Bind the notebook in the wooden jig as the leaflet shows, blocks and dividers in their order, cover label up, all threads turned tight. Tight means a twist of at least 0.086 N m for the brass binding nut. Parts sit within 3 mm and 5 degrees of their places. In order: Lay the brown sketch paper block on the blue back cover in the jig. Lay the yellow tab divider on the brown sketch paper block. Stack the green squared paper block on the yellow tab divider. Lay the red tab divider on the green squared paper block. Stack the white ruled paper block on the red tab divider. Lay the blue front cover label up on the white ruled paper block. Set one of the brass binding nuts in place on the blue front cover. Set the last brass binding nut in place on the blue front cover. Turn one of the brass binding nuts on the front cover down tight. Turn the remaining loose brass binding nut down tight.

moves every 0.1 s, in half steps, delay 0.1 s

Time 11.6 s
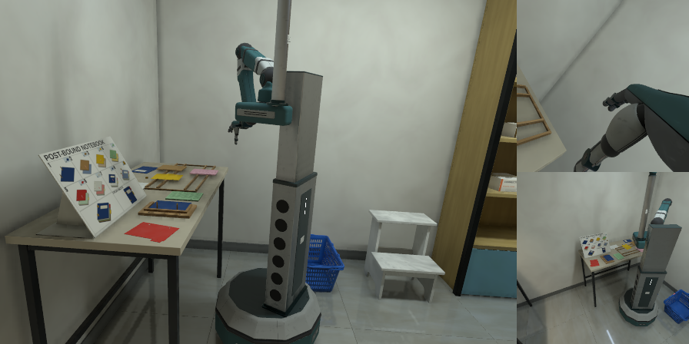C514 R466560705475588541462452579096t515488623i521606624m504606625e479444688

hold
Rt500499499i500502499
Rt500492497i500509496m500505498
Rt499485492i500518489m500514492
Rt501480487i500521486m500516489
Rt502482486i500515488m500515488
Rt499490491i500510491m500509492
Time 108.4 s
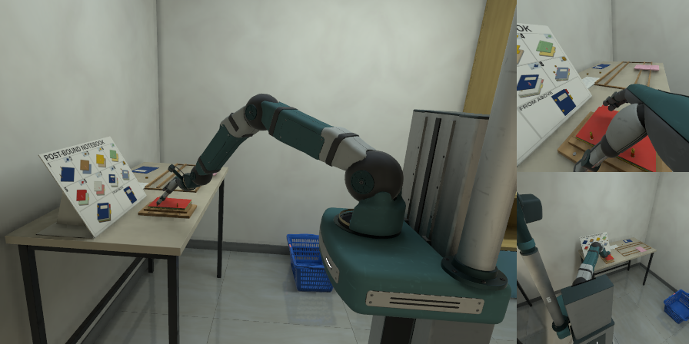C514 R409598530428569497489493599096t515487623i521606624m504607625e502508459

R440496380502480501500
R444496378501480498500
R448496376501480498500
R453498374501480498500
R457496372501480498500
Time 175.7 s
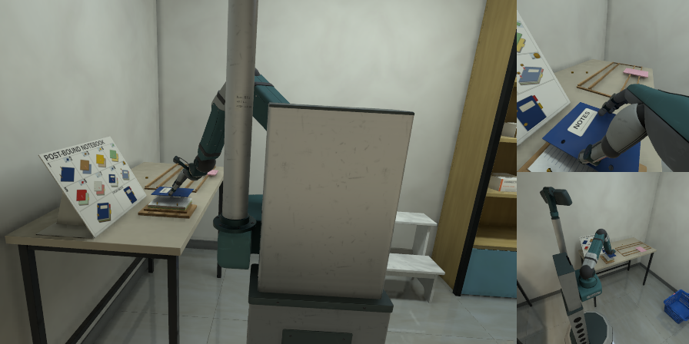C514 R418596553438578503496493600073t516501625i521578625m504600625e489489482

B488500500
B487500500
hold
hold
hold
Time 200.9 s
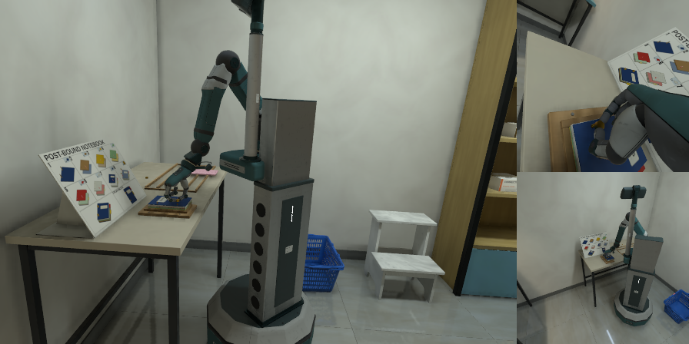C514 R424605536500600500422500437005t517530607i519555608m507544566e467469575

R501508496
R500508500
R500508500
R500506500
R502506499
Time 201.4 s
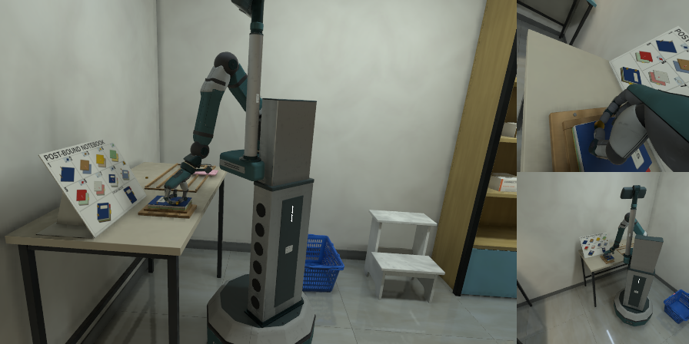C514 R424607535500600500422500437005t517530607i519555608m507544566e466471574

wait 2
Rt501502499i501496499m500500501
Rt500502499
Rt500501499i500497499
Rt500500499i500499499
Rt500498500i500501499m500500499
Rt500496500i500503499
Rt499494500i499505499
Rt499492501i498514500m500499504
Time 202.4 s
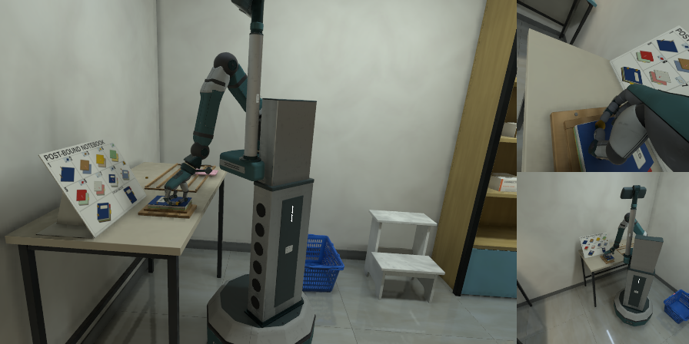C514 R425608535500600500422500437008t516527606i519557607m507544566e466471574

Rt500497500i498511500m500500506
Rt501502500m500500506
Rm500500504
Rm500500503
hold
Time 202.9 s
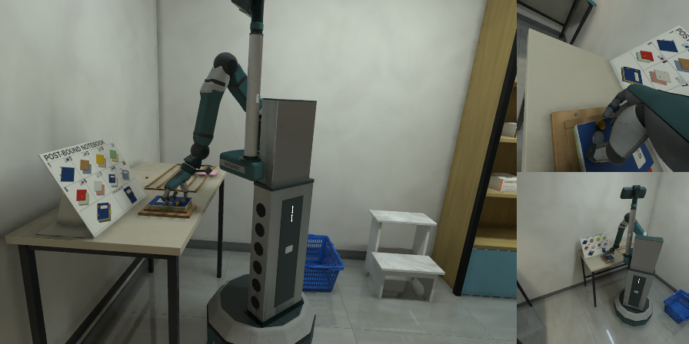C514 R424608535500600500422500437016t517525606i517569607m507544573e466471574

R500496500
R500492500
R501488502
R501484502
R495476504
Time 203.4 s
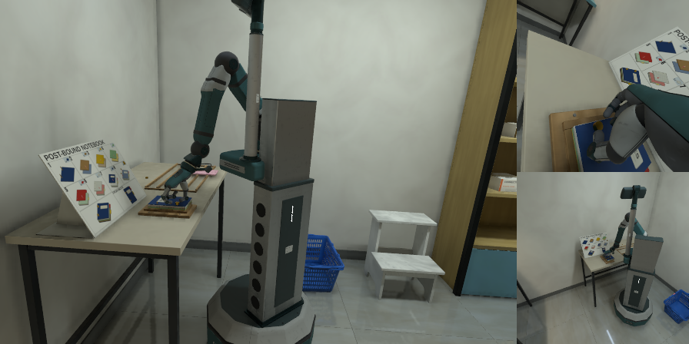C514 R424605535500600500422500437016t517526606i517569607m507544574e467470575

R489468505500502500500
R473456516500506500500
R457444526500512500500
R438432540500518500500
R423424552500522500500
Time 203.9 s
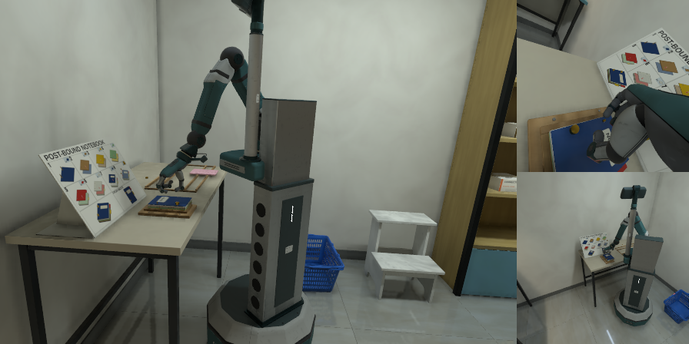C514 R416593540500600500418500443016t517526606i517569607m507544574e472463584

R416424564500524500500
R414430573502524499500
R410444582502524499500
R409460591501526502500
R411480601501528502500
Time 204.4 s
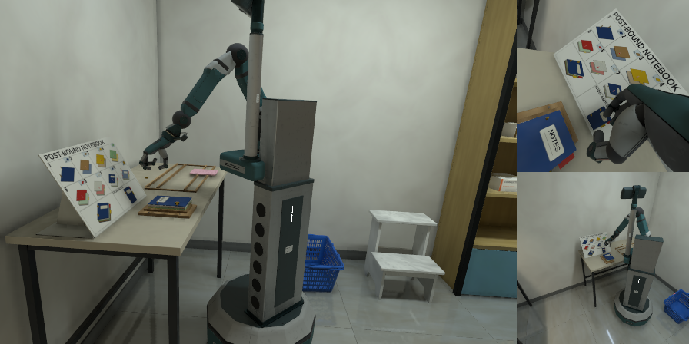C514 R394577558500600500407500463016t517526606i517569607m507544574e475459595

R414492610500528500500
R419498615502528499500
R425500622502528501500
R431502627501526502500
R438504629501526502500
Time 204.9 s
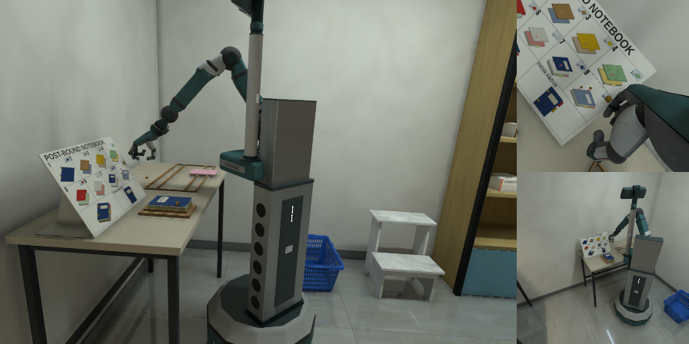C514 R374576586500600500401500487016t517526606i517569607m507544574e466463603

R446506631501526502500
R453512631500526500500
R460528629500524500500
R467544623502522501500
R474564619502520501500
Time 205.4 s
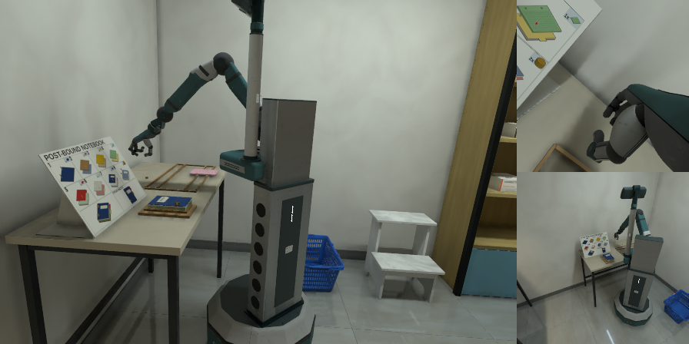C514 R363581617500600500400500509016t517526606i517569607m507544574e457469613

R481576613501520502500
R487584611501520502500
R490586608500518500500
R494580599500516500500
R496568586501514502500
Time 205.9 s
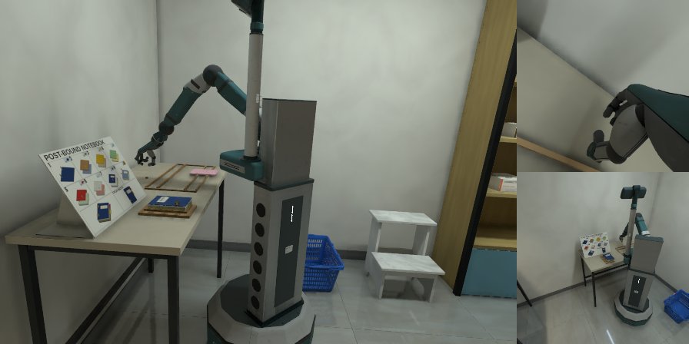C514 R359601644501600500403501526016t517526606i517569607m507544574e444482625

R501548564501510502500
R501532543501506502500
R501516520
R502506508
hold
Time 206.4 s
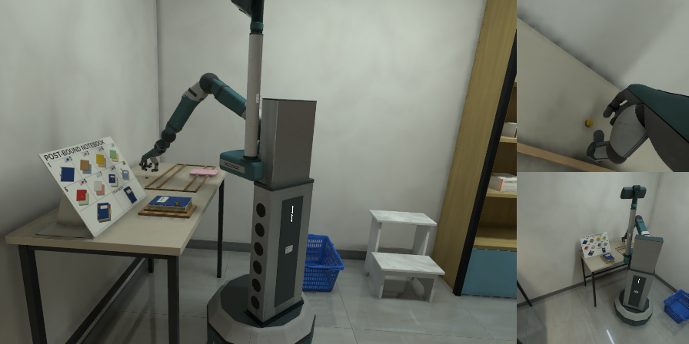C514 R358608653500600500405500531016t517526606i517569607m507544574e441488630

R501500502500500500500
hold
R501502502
R498508501
R491516498
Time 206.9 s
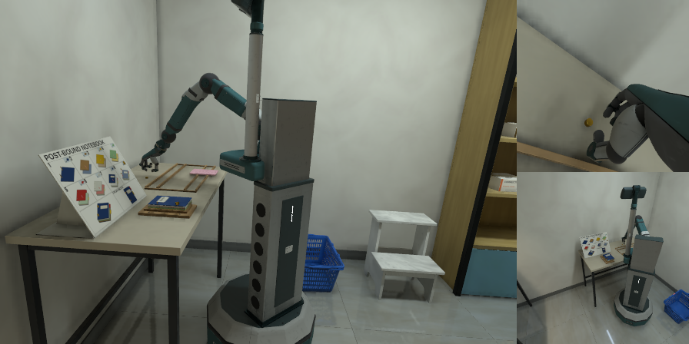C514 R358609654500600500405500531016t517526606i517569607m507544574e441489631

R484526496500498500500
R482530496
R489530497
R493526498
R498520499
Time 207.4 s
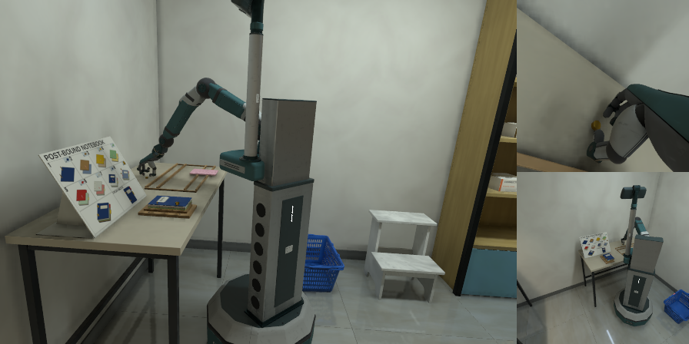C514 R355616653500600500405500530016t517526606i517569607m507544574e437495631

R499512498
R502506499
hold
R500500500
hold
Rt501504500i501496500
hold
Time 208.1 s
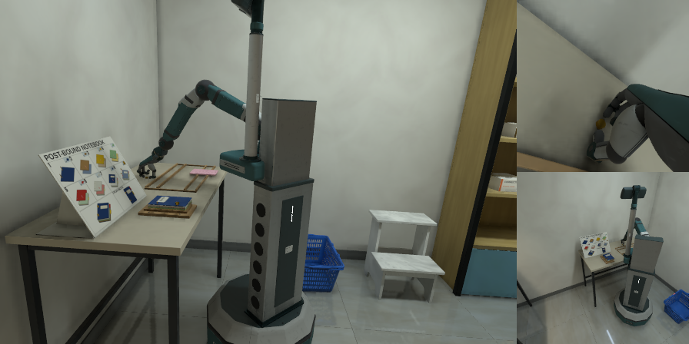C514 R355617653500600500405500530016t517526606i517569607m507544574e437496631

Ri501496500
Rt500502500i500496501
Rt500502500i500496501
Rt500502500i500495500
Rt500503500i501495500
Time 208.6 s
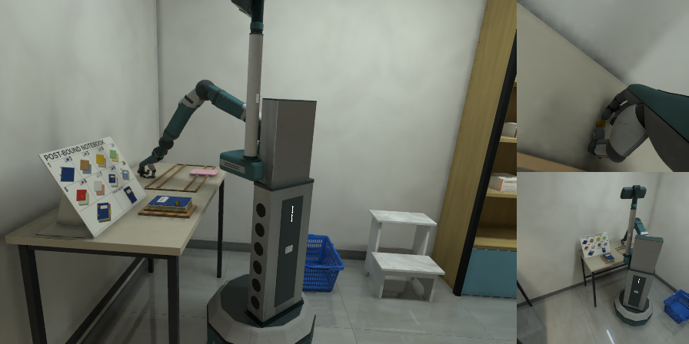C514 R355617653500600500405500530008t518531606i518562608m507544574e437496631

Rt500503500i501495500
Rt500503500i500497500
Rt500500499i500498499
Rt500502498i500497497m500500498
Rt501504497i501495496m500500497
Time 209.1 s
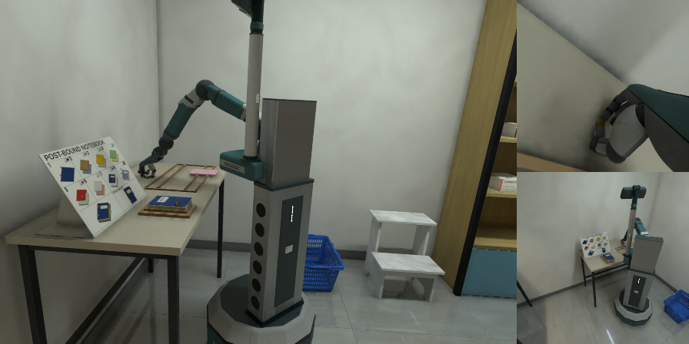C514 R355617653500600500405500530004t517532607i518559608m507544574e437496631

Ri501496497m500500497
Rt501505498i501494498m500500497
Rm500500497
Rm500500497
Rm500500497
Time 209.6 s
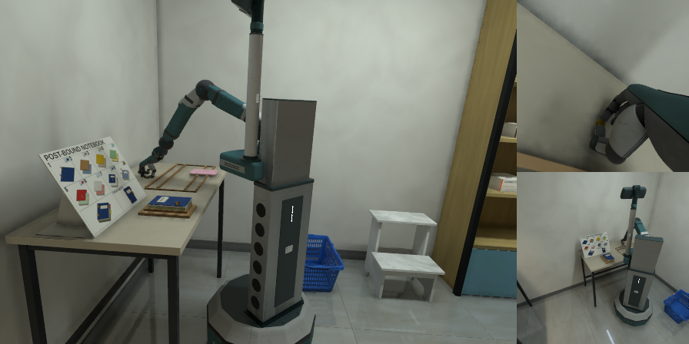C514 R355617653500600500405500530003t518533606i518558608m507544569e437496631

hold
Rt500504498m500500497
R500498500
R500494500m500500497
R500488500
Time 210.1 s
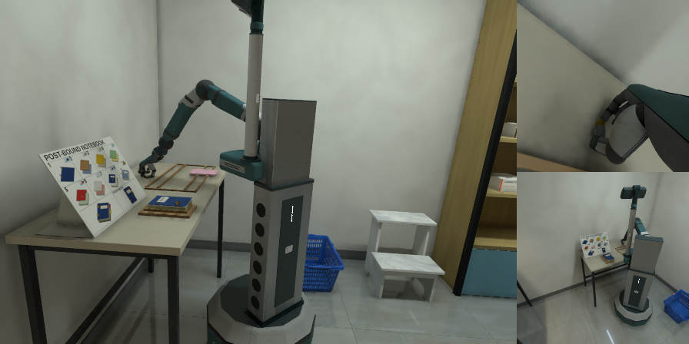C514 R355617653500600500405500530002t518534606i518558608m507544565e437496631

R500482500
R501476498m500501499
R501462489500498500500
R500446477500496500500
R500430461500492500500
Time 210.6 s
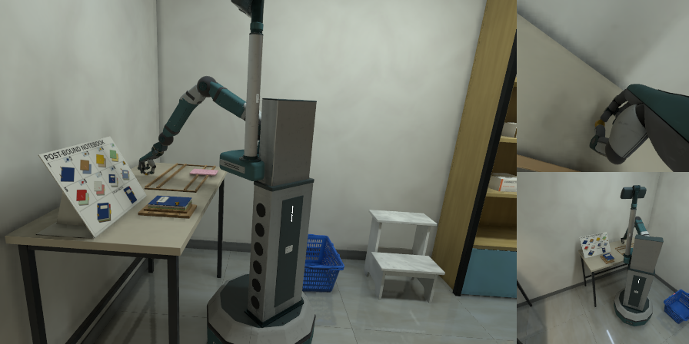C514 R355608651500600500404500529003t518534606i518558608m507545563e440490629

R502418446500490500500
R502404431500488500500
R505396420499486498500
R508392417499486498500
R508394415500486500500
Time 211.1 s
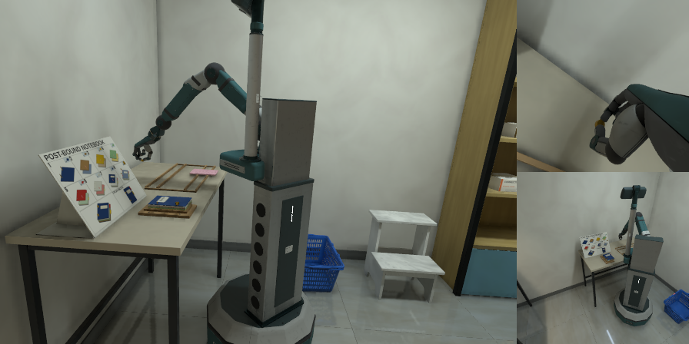C514 R356584633500600500402500518003t518534606i518558608m507545563e451474619

R511402410500484500500
R516416405499482498500
R523438394499480498500
R529460384499480498500
R537480376499478498500
